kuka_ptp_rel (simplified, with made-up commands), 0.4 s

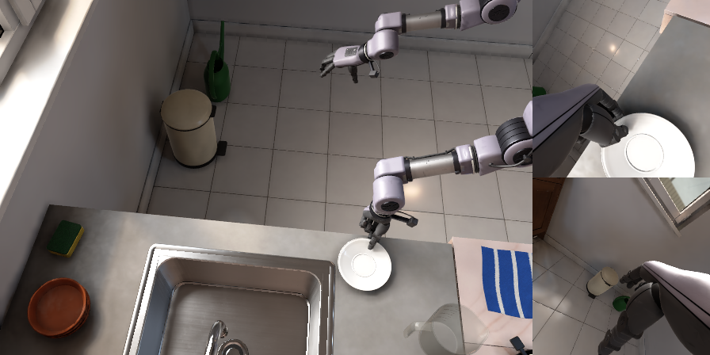R joints 7 -3 67 155 34 -162, 510 -169 919, 7 -16 -98, 99 -10 9, 96, tips 15 -12 123, 26 105 124, 5 106 125, -16 106 122, -40 102 103. L joints 7 11 59 10 -67 -113, 377 432 887, 19 60 -78, 24 74 63, 0, tips 15 -44 123, 21 -56 125, 5 -56 125, -11 -40 62, -27 -38 56. Torso joints 757. Base. Camera 609 969 2104, 7 -51 -86, -99 -14 0

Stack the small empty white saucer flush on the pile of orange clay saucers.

L: PTP_REL {A1 -3.71, A2 -5.52, A3 0.90, A4 -22.70, A5 6.87, A6 11.48}
L: SET_middle({middle_x 0.0, middle_y -1.0, middle_z 0.1})
L: SET_ring({ring_x -0.1, ring_y -1.0, ring_z -3.1})
L: SET_little({little_x -0.1, little_y -1.0, little_z -3.3})
